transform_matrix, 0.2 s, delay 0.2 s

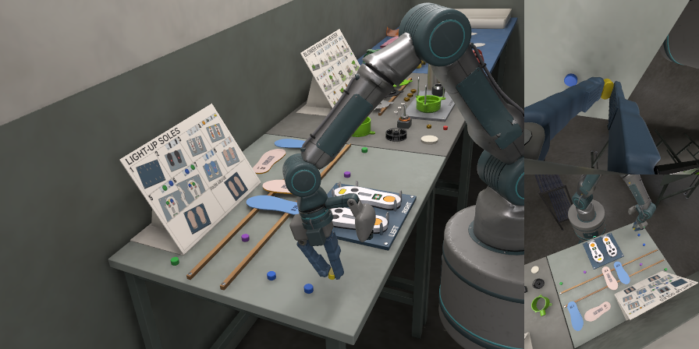R 266 384 858, -24 -9 -97, -89 -36 26, 14. Base. Camera -283 1122 1594, 63 -62 -46, -73 -67 -10
matrix: 0.374 -0.894 -0.245 0.266 -0.927 -0.363 -0.092 0.384 -0.006 0.261 -0.965 0.858; gripper: 0.014
base: 0.000 0.000 0.000

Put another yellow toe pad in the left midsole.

matrix: 0.331 -0.910 -0.250 0.327 -0.944 -0.321 -0.081 0.310 -0.007 0.263 -0.965 0.883; gripper: 0.011
